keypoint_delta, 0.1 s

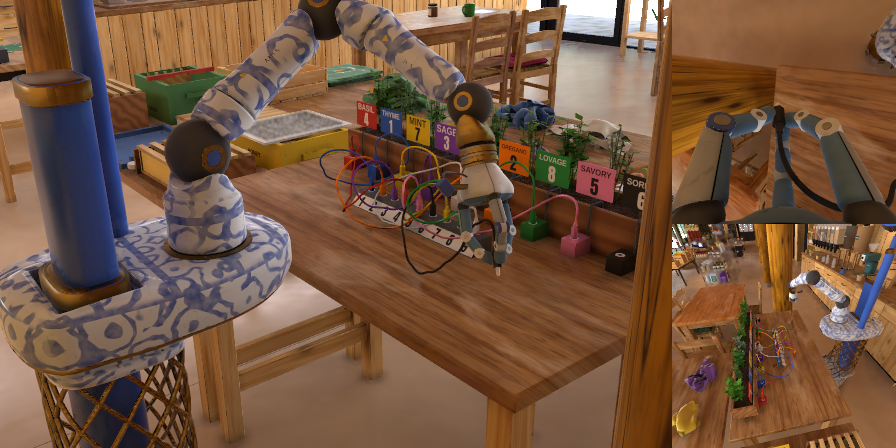R 235 513 1090, 11 87 -48, -14 49 86, 4, tips 0 -19 145, 4 3 144, -6 1 143. Base. Camera 1505, -2 38 93, 100 4 0

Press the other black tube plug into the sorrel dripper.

R523474523484499487490520545t500530481i467481467m534482464 B500500500
